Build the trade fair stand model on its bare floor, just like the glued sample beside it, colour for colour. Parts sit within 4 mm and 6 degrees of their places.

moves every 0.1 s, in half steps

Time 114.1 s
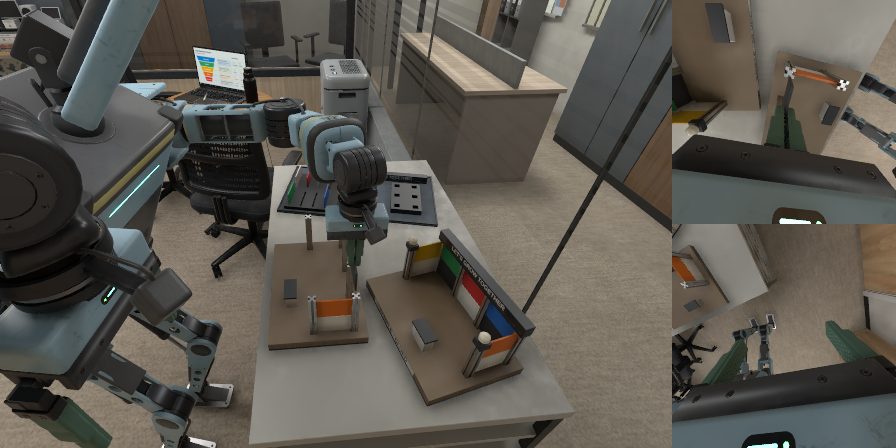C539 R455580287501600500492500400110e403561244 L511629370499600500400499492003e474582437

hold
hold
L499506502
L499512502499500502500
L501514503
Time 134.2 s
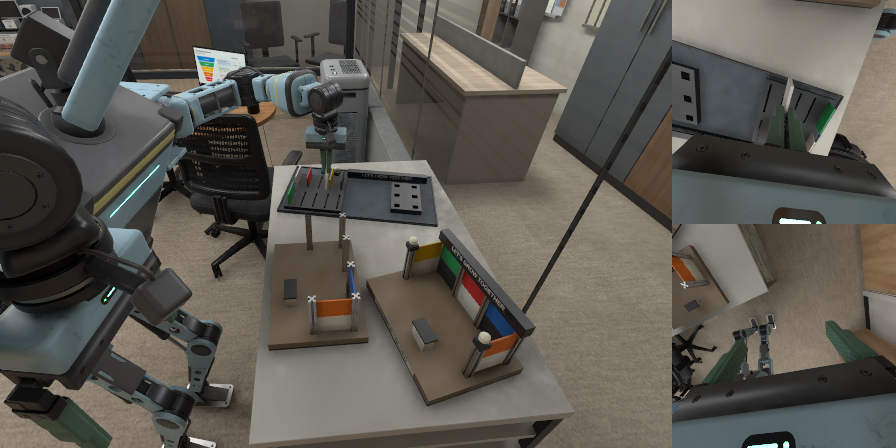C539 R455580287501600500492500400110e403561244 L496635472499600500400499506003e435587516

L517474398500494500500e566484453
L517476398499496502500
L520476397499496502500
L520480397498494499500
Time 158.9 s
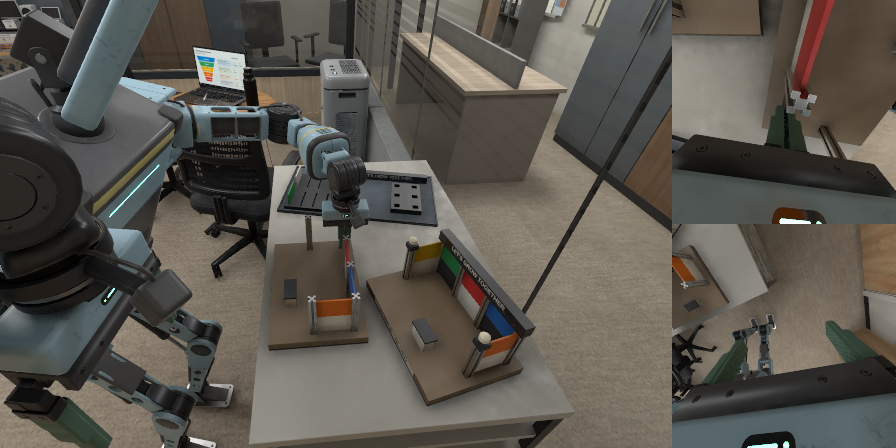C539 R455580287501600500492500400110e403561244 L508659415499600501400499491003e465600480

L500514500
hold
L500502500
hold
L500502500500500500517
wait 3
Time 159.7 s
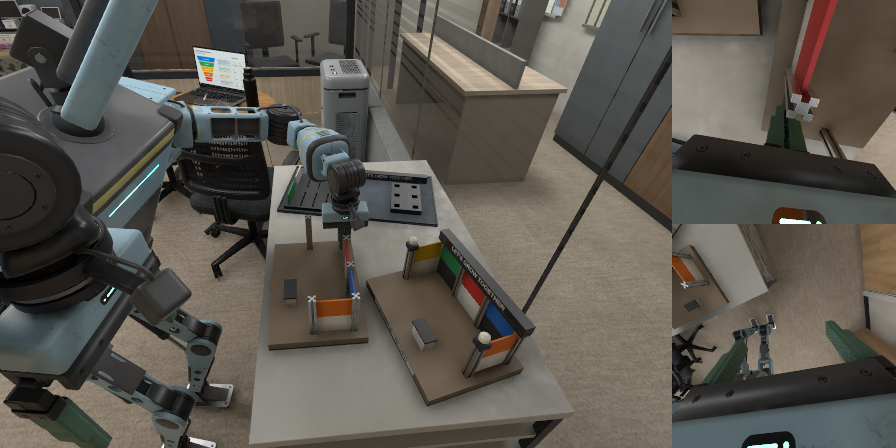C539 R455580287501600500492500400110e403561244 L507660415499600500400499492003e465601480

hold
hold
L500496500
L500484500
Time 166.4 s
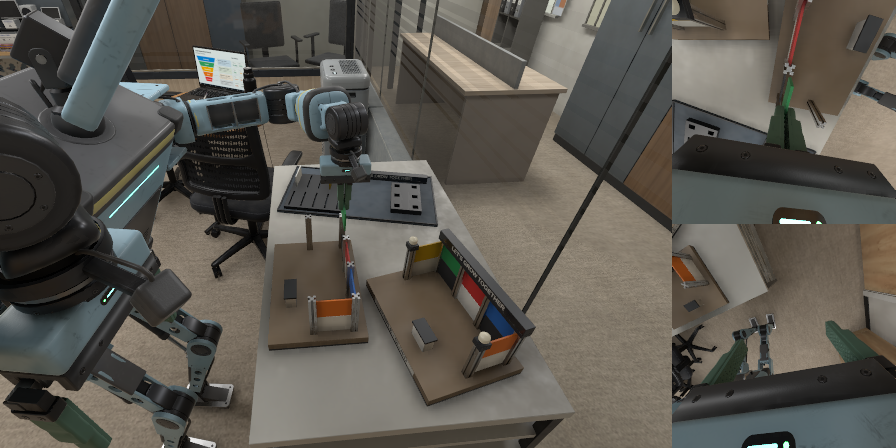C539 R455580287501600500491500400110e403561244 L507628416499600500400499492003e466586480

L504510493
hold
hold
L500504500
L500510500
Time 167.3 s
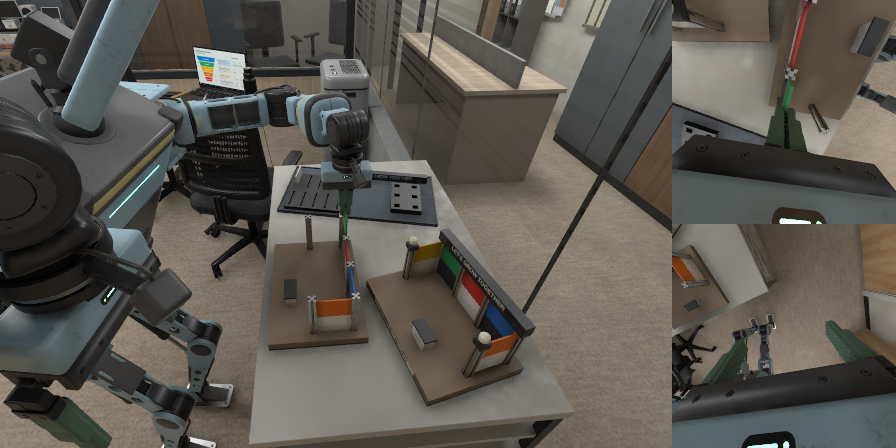C539 R455580287501600500492500400110e403561244 L508631415499600500400499492003e467588480

L500510500
L500510500
hold
hold
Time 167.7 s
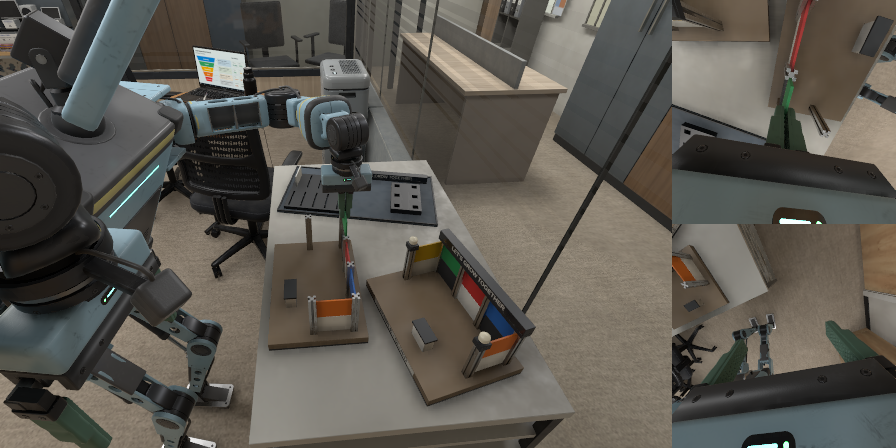C539 R455580287501600500492500400110e403561244 L508633415499600500400499492003e467589480

hold
L500516500
L500536500
L499550502
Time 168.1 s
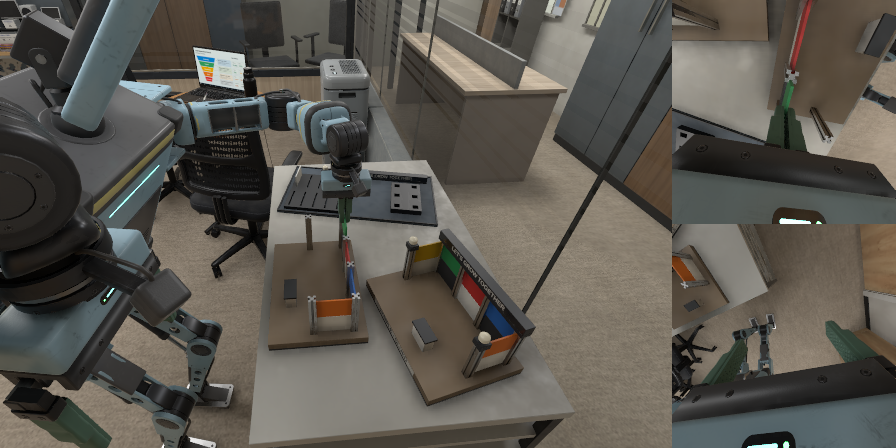C539 R455580287501600500492500400110e403561244 L508638415499600500400499492003e466591480

L500552500e497520501
L500544500e497516501
L500532500e500510500
L499518502
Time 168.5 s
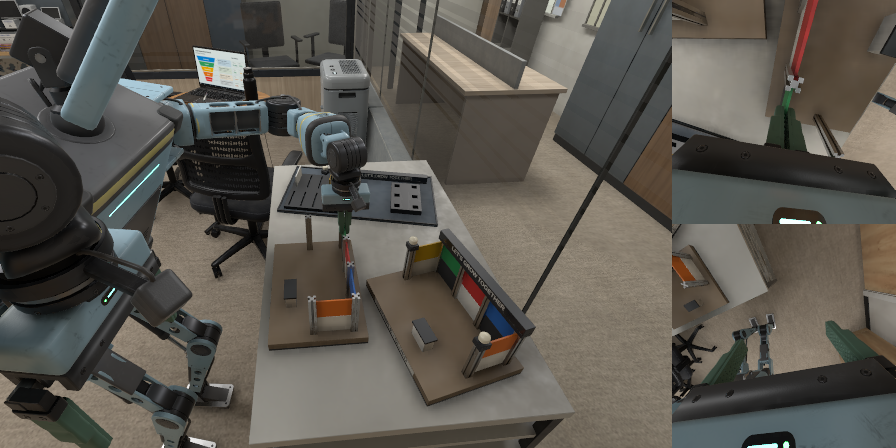C539 R455580287501600500492500400110e403561243 L508647415499600500400499492003e466595480

L500504500
hold
hold
L500502500502500501517
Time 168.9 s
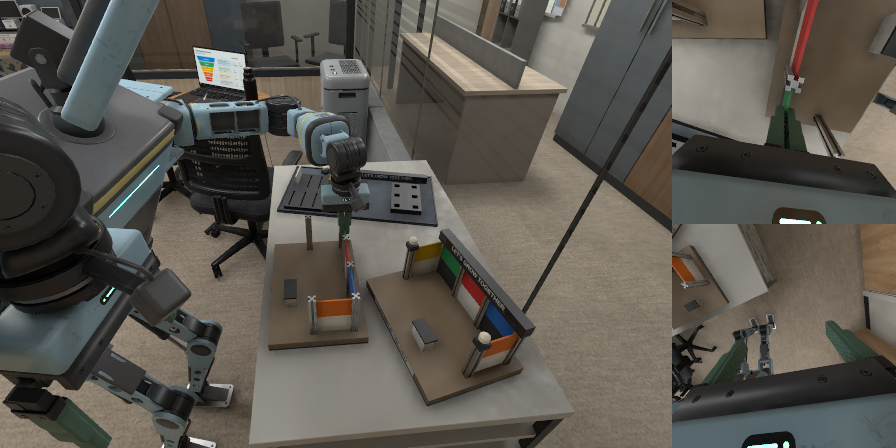C539 R455580287501600500492500400110e403561244 L508647415499600500400499492004e466595480

hold
hold
hold
L500496500
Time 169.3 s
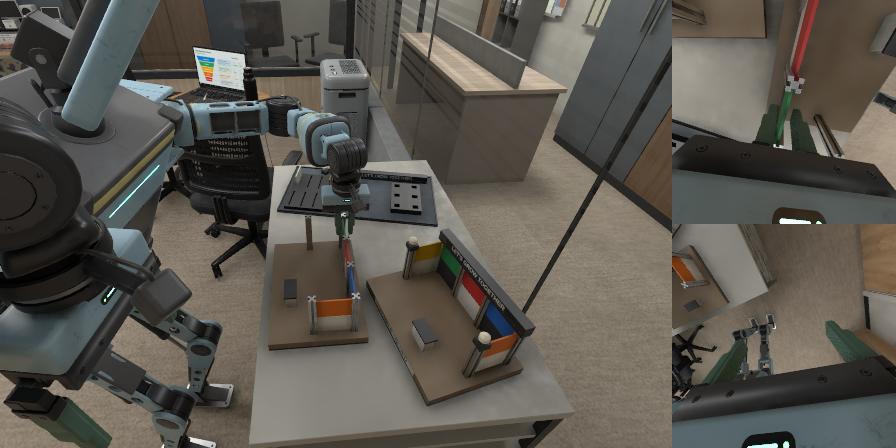C539 R455580287501600500492500400110e403561244 L508647415499600501400499492020e466595480

L500484500
L499470502
L494458513498502499500
L489452530500502500503
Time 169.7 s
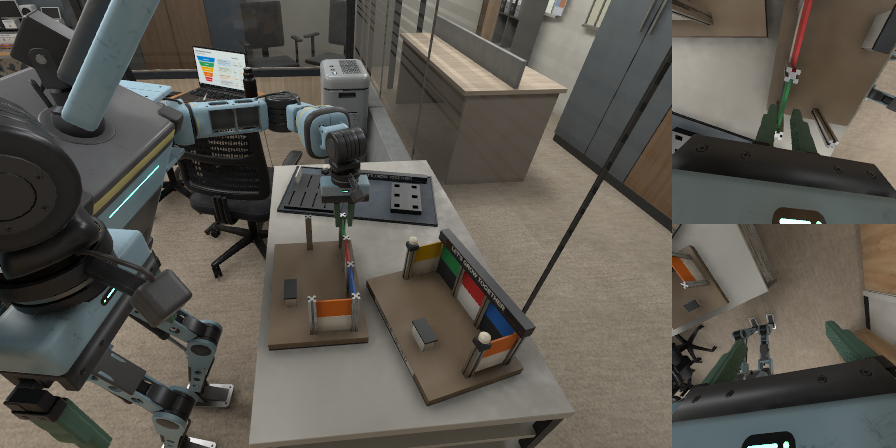C539 R455580287501600500492500400110e403561244 L507640417499600500400499492020e466593481

L478460557500504500500
L469472579500506500500
L463486592499506502500
L463494597499506502500e442492577
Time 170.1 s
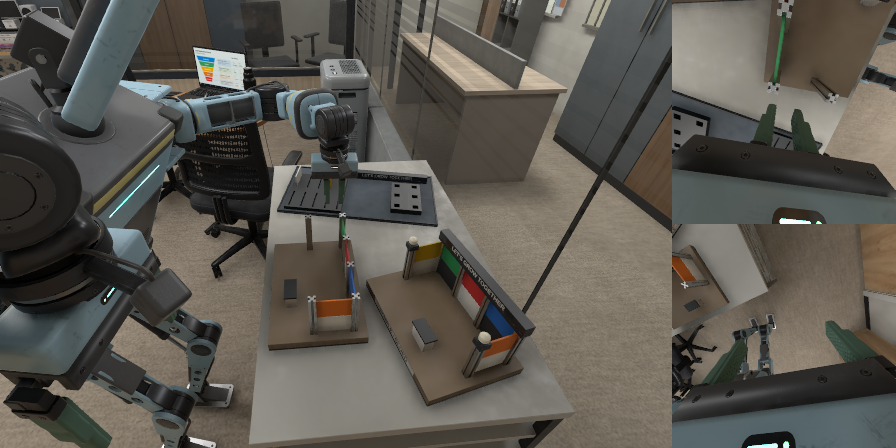C539 R455580287501600500492500400110e403561244 L501635431499600500400499496023e458590495

L463502597500506500500
L461506596502506501500
L461512596502506501500
L463514597500506500500
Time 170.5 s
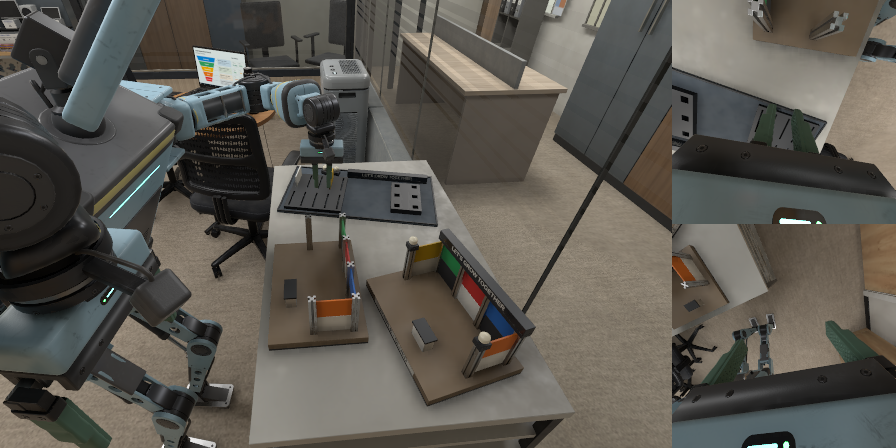C539 R455580287501600500492500400110e403561244 L492636455499600500400499501023e443590510

L464516595500506500500
L464518595500506500500
L464520595502506501500
L464524595502506501500
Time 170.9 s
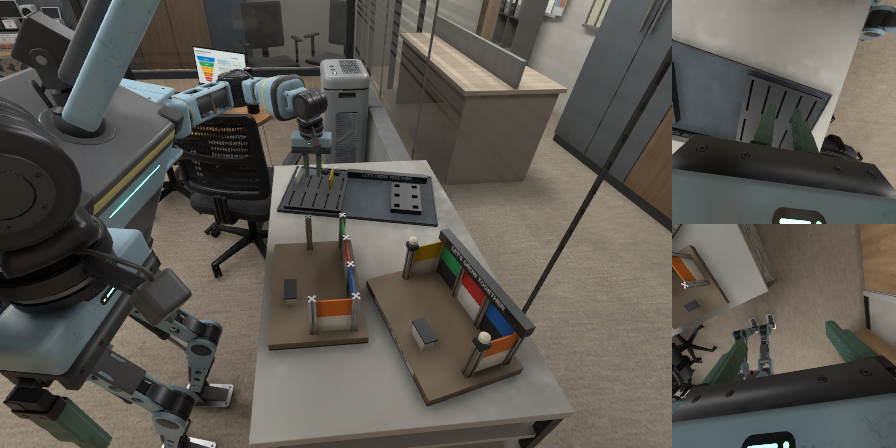C539 R455580287501600500492500400110e403561244 L485640473499600500400499505023e425590521

L465526593500506500500
L465526593500506500500
L465528593500506500500
L466530591500506500500
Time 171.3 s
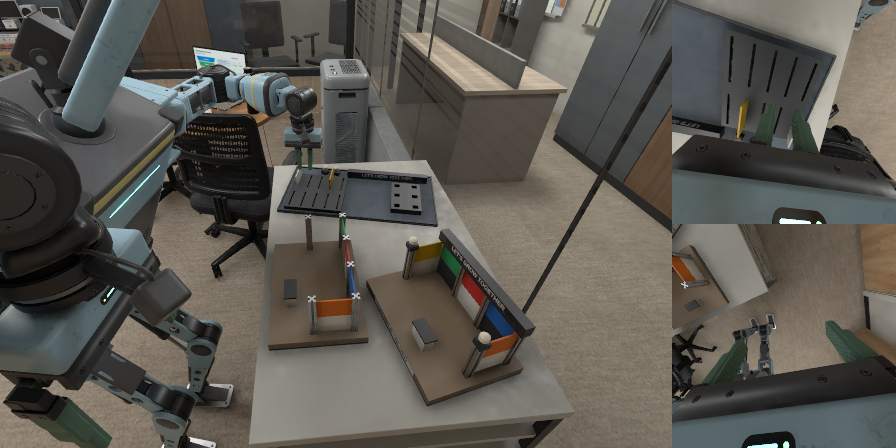C539 R455580287501600500492500400110e403561244 L478645493499600500400499510023e408588527

L466532587500506500500
L469534582500506500500
L475534569
L480532553502502501500
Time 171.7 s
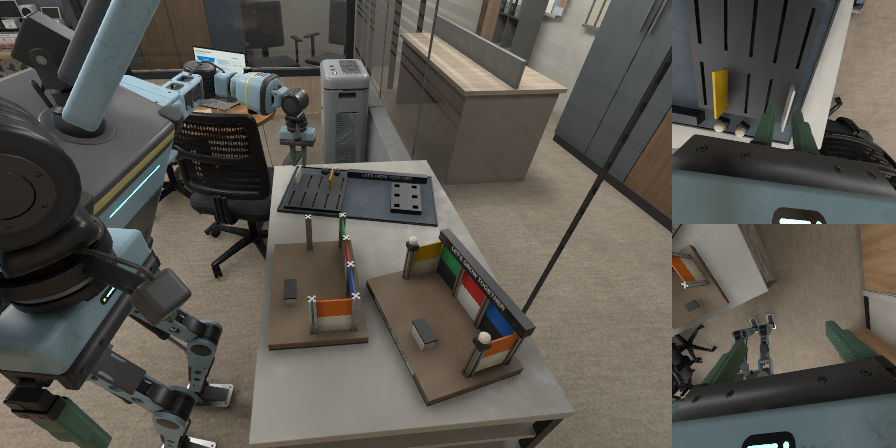C539 R455580287501600500492500400110e403561244 L470654512499600500401499514023e396586528

L487526534502502501500
L494520517
L499512506
L499504502
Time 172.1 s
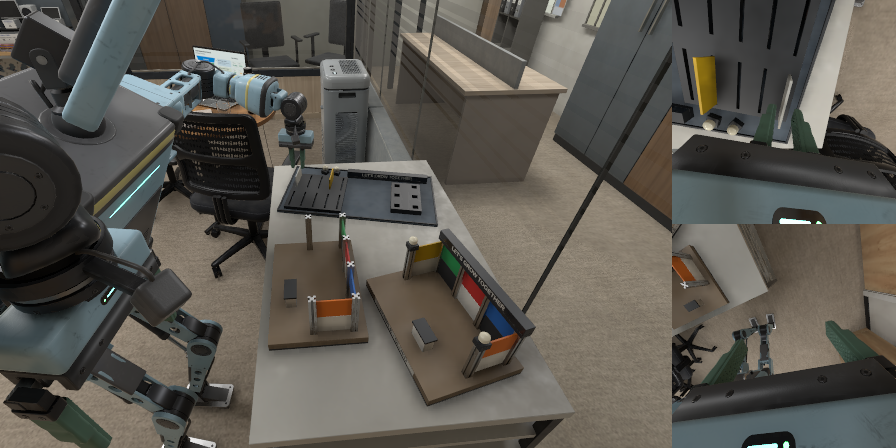C539 R455580287501600500492500400110e403561244 L469657516499600500401499514023e395585528

hold
hold
L500516500
L498530499
L498532499
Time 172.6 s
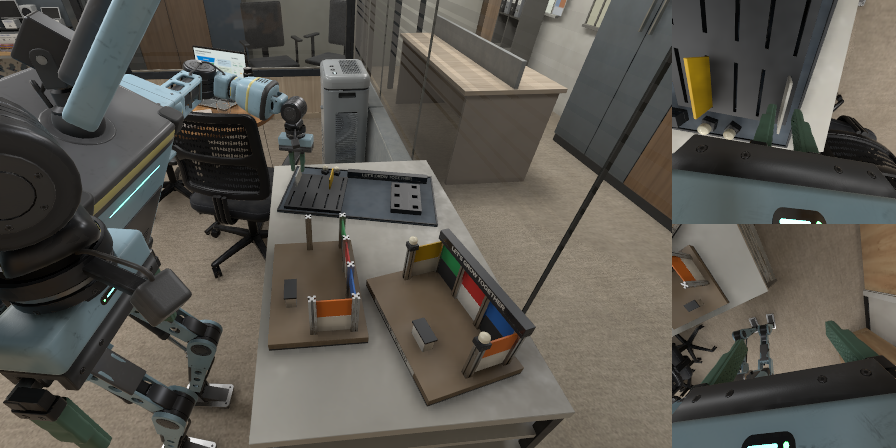C539 R455580287501600500492500400110e403561244 L469661516498600500401498514023e395586528

L500526500
L501516498
hold
L500500500
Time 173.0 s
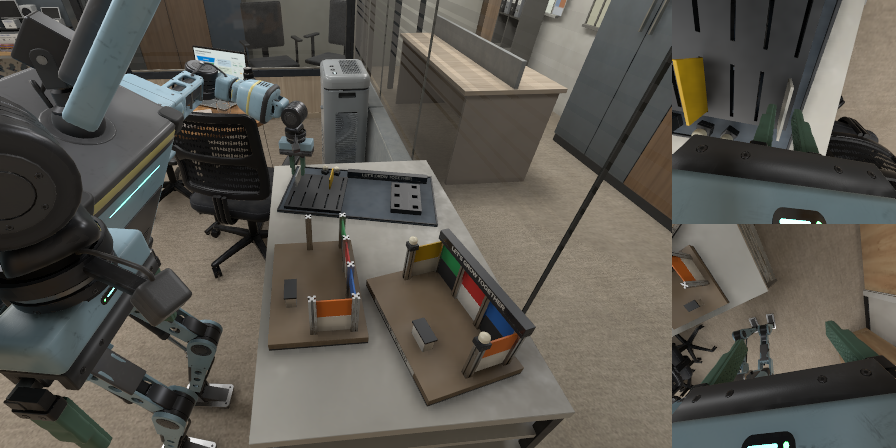C539 R455580287501600500492500400110e403561244 L469664516499600500401498514023e396586528

L500500500501500498477
hold
hold
hold
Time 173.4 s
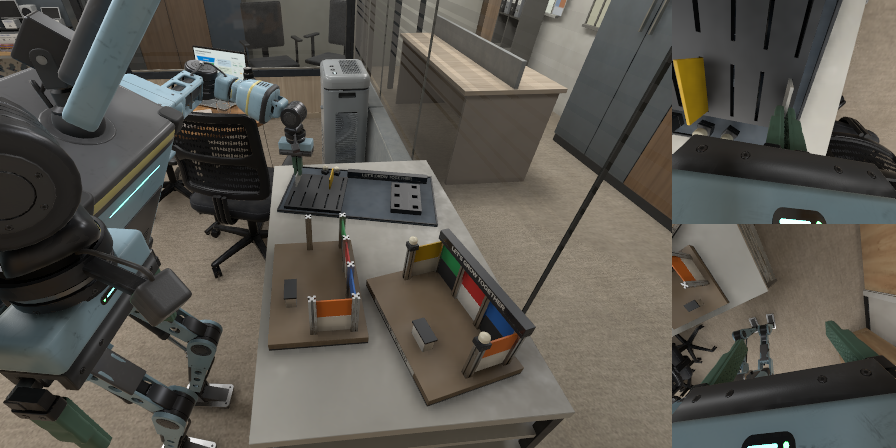C539 R455580287501600500492500400110e403561244 L469664516499600501401499514003e396586528

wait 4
L502498501
hold
hold
hold
L500486500
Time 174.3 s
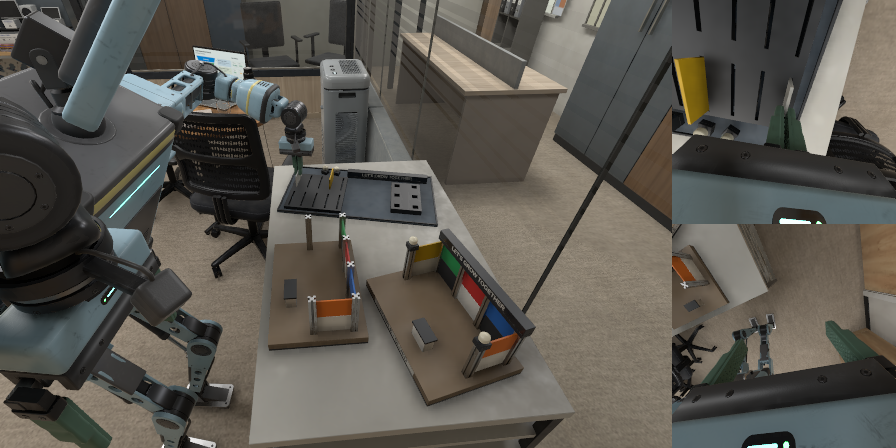C539 R455580287501600500492500400110e403561244 L469664516499600501401499514003e396586528

L501472498500502500500
L503464488500506500500
L507460474500512500500
L513458452499520502500
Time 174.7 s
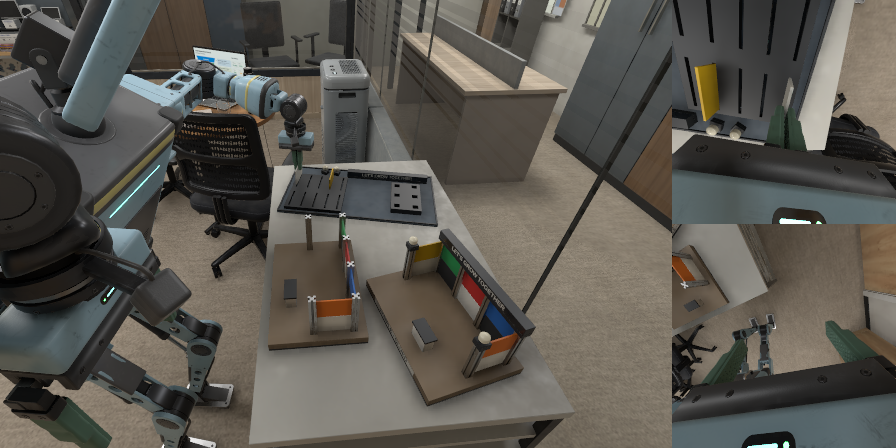C539 R455580287501600500492500400110e403561244 L470657513499600501402499519003e395585528

L520456432499528502500
L523458423500532500500
L524460418500534500500
L524462418500536500500
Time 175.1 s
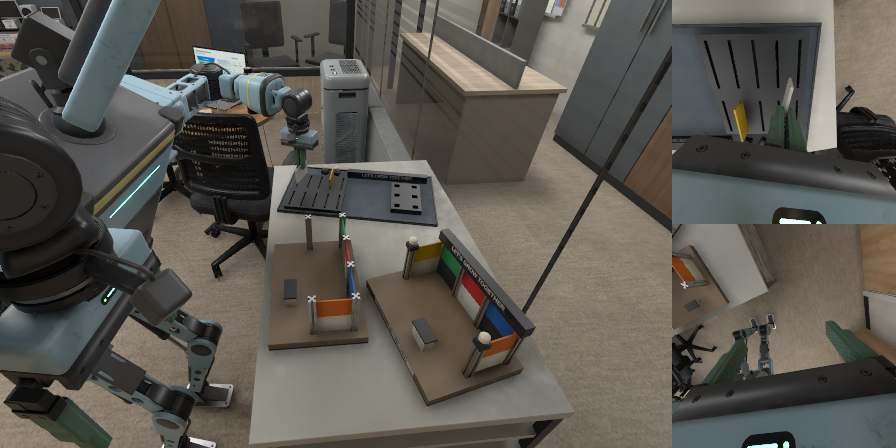C539 R455580287501600500492500400110e403561244 L474649500499600501407499537003e403587527

L524464418500536500500e560508490
L525466417500536500500e565504485
L525468417500534500500e568500480
L525470417500534500500
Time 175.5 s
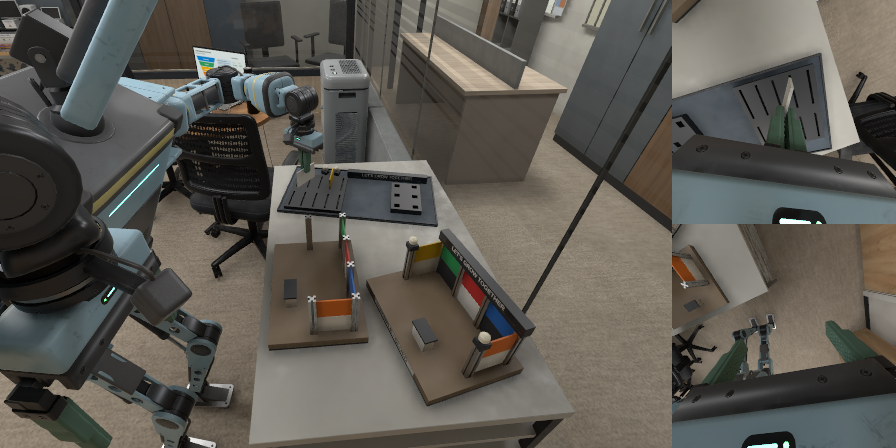C539 R455580287501600500492500400110e403561244 L480640479500600501423499563003e417589524

L524470418499536502500
L524472418499536502500
L526474418498534499500
L525476417498534499500
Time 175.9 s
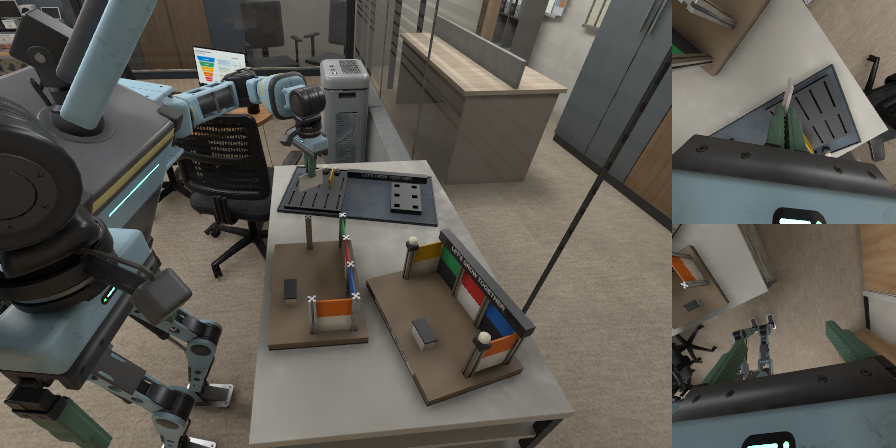C539 R455580287501600500492500400110e403561244 L485634461499600501442499581003e432589517

L524476418500536500500e570492454
L525476417500536500500e567486451
L525478417500534500500
L525482419498534499500
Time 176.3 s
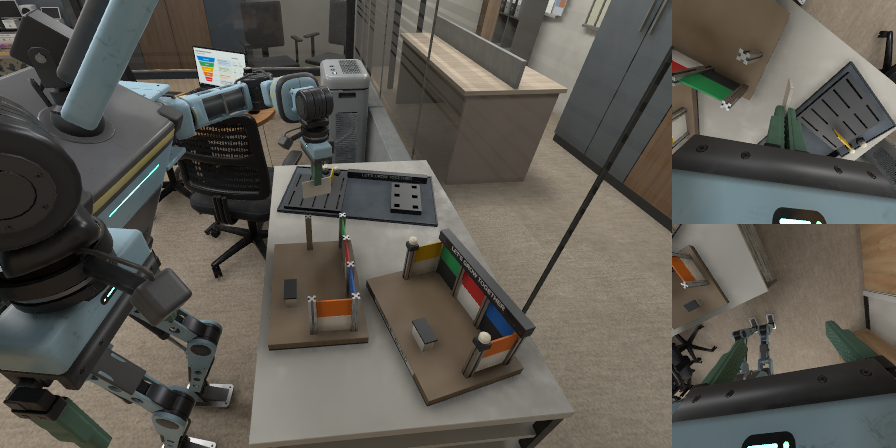C539 R455580287501600500492500400110e403561244 L490629443499600501465499594003e447587506

L524486421498534499500
L521492431500530500500
L516500442500524500500
L512508461500516500500
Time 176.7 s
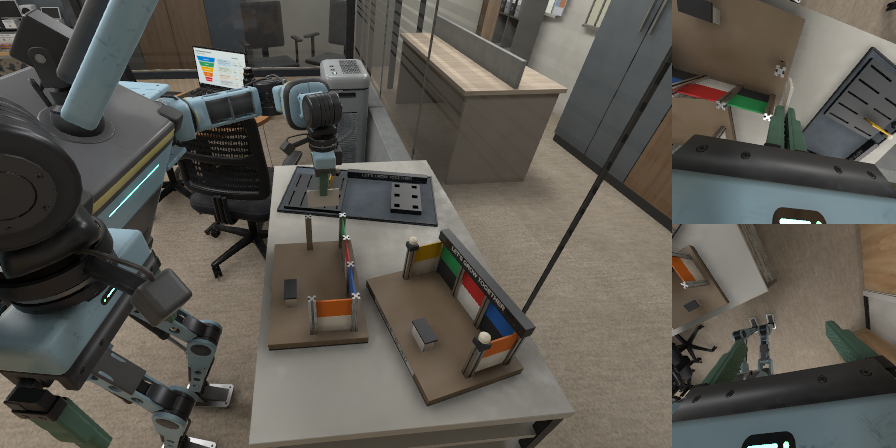C539 R455580287501600500492500400110e403561244 L495627428499600501487499599003e458587494

L506512478498510499500
L502508492
hold
hold
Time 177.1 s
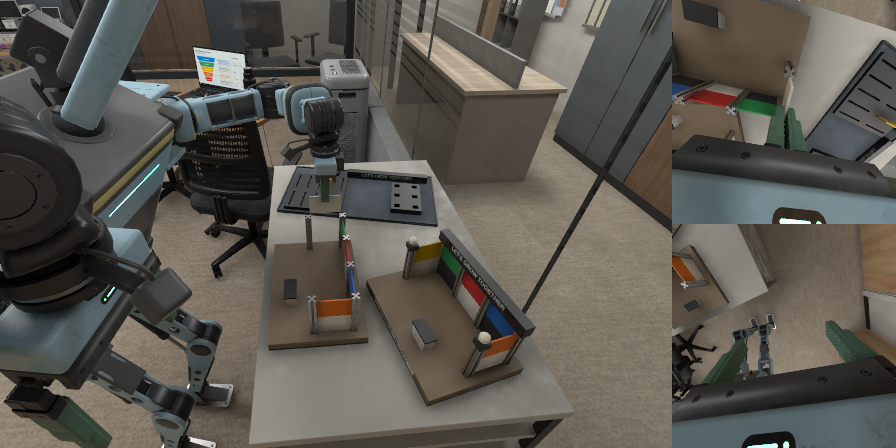C539 R455580287501600500492500400110e403561244 L495629425499600500491500600003e459588492

hold
L501506498502500501500
L503512499
L503512499
L500508500
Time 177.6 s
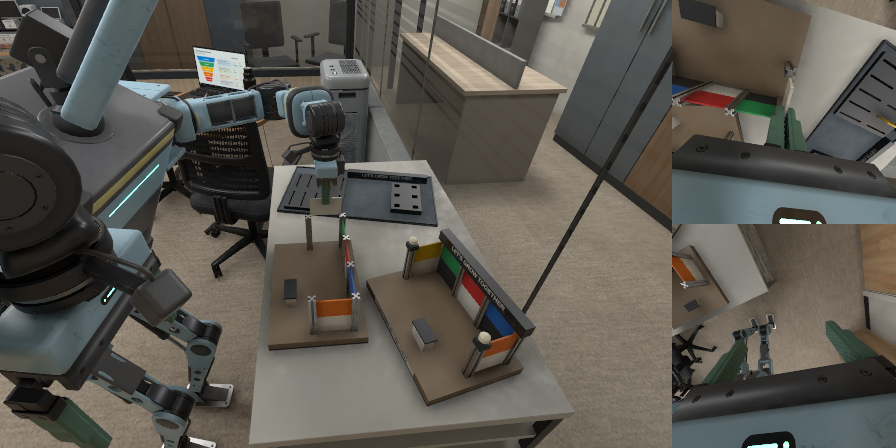C539 R455580287501600500492500400110e403561244 L496630425499600501491499600003e460589492

L500508500
L500510500
L500510500
L499508502
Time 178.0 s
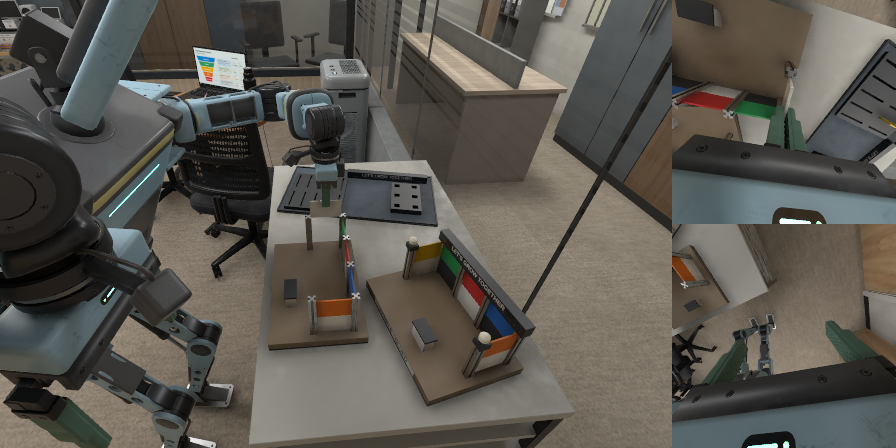C539 R455580287501600500492500400110e403561244 L496632425499600501491499600003e459590492

hold
L500502500
hold
hold
L500516500
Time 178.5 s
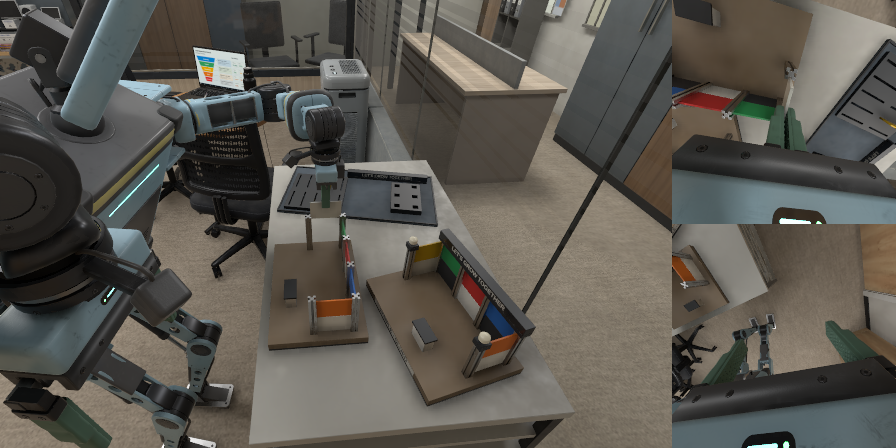C539 R455580287501600500492500400110e403561244 L496633425499600501491499600003e459590492

L500534500
L500550500
L500556500e495518504
L500562500
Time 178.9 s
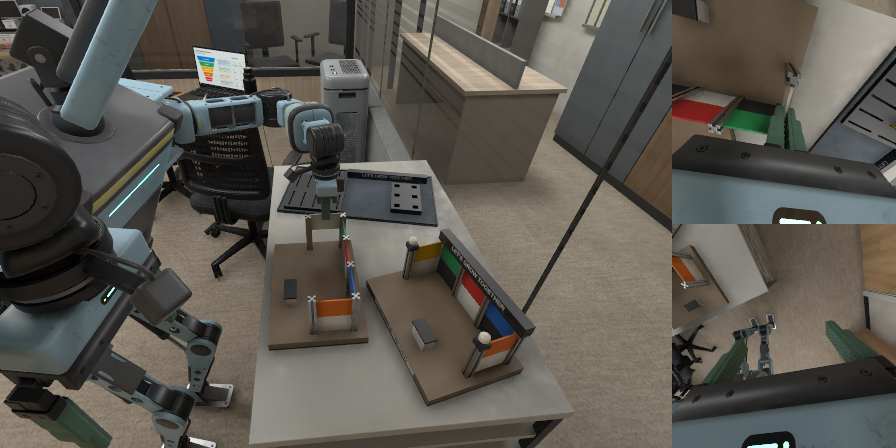C539 R455580287501600500492500400110e403561244 L496644425499600501491499600003e459594493

L500562500
L500560500
L502554501
L500544500
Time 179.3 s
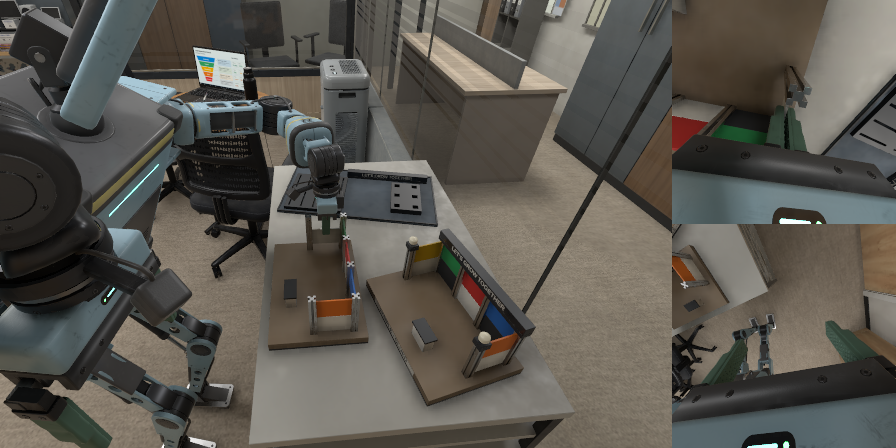C539 R455580287501600500492500400110e403561243 L496657425499600500491499600003e458600493

L500530500
L500516500
hold
hold
L502500501499500502517
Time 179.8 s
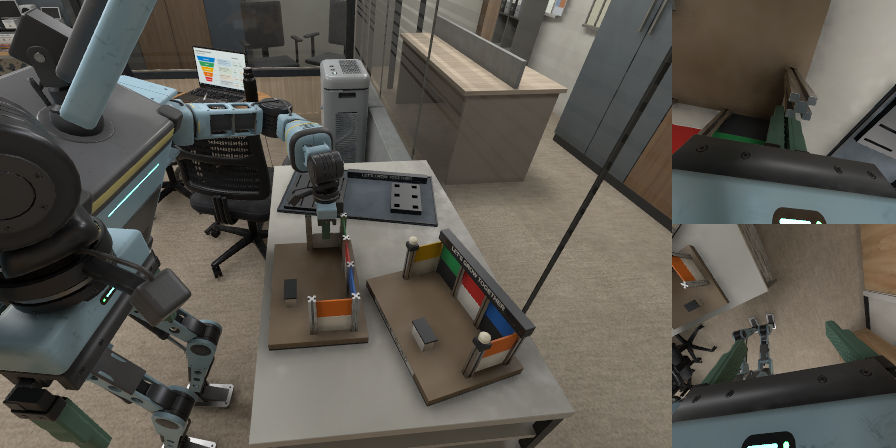C539 R455580287501600500492500400110e403561243 L495660425499600501491499600003e458602492

hold
L500502500500500500500
hold
L500498500
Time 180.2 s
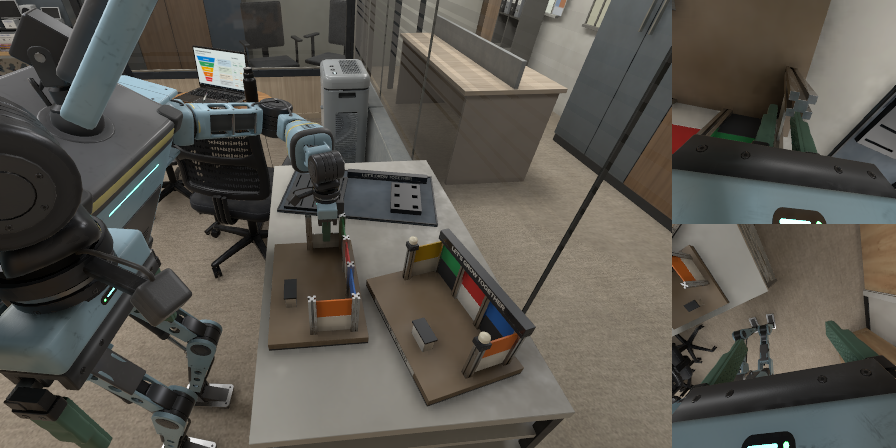C539 R455580287501600500492500400110e403561243 L496660425499600500491500600020e458602492

L500484500
L501470503
L500466519500492500500
L501468538500484500503
